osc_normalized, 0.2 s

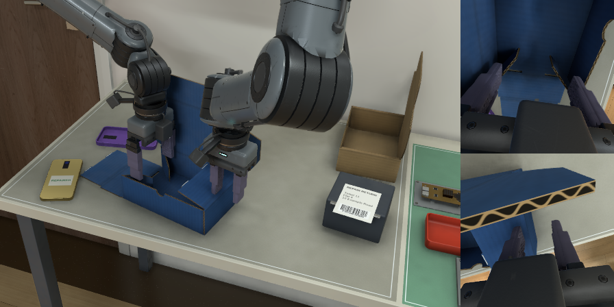R 117 -88 883, 3 3 -100, -12 -99 -3, 40. L 147 106 874, -1 2 -100, -98 18 1, 94. Base. Camera -644 -406 1540, 76 32 -57, 40 -91 3

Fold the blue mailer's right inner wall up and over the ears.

[-0.007, -0.010, -0.086, -0.035, 0.040, -0.077, 0.15, 0.000, 0.000, 0.000, 0.000, 0.000, 0.000, -1.00, 0.000, 0.000, 0.000]
